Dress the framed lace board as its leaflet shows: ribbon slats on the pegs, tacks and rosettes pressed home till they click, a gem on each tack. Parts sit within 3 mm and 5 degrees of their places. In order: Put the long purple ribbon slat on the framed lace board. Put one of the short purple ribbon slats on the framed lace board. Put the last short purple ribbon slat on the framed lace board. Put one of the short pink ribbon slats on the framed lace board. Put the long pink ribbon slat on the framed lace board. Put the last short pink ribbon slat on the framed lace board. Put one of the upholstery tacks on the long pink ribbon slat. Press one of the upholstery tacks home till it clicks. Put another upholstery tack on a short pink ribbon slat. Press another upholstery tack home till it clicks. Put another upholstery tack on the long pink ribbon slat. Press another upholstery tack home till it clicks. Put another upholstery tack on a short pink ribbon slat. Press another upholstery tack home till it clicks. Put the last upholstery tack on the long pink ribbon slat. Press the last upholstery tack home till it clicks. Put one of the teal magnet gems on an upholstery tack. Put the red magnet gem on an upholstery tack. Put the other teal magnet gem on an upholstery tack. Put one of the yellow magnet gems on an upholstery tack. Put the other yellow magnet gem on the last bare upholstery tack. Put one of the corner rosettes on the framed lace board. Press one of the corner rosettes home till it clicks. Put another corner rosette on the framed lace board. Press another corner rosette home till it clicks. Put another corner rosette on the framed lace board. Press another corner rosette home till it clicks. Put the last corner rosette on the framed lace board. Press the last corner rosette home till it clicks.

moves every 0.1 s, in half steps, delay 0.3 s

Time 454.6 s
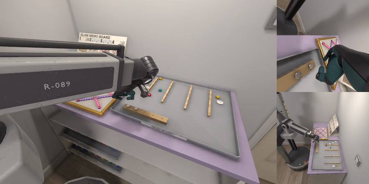C536 R484602371503593536400503502006t518530604i518566605m507537587r491532578l482533570e492547341

R516514492
R506506498
R501502502500500500500
hold
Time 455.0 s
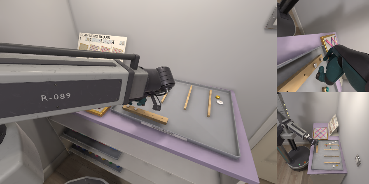C536 R495604364505591542401500511006t518530604i518566605m507537587r491532578l482533570e501550331

hold
hold
hold
hold
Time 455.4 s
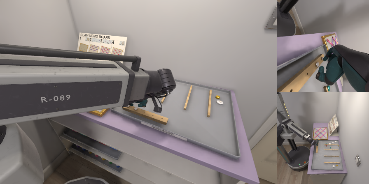C536 R496605364505590542401500512006t518530604i518566605m507537587r491532578l482533570e502551330

hold
R502506499
R502512499
R501516502
R501516502
R501518502
R503518501
R503516501
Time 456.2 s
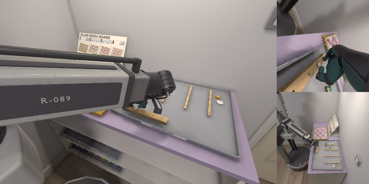C536 R496607364505590542401500512006t518530604i518566605m507537587r491532578l482533570e502552330

R501512502
R500506500
hold
Ri499501501
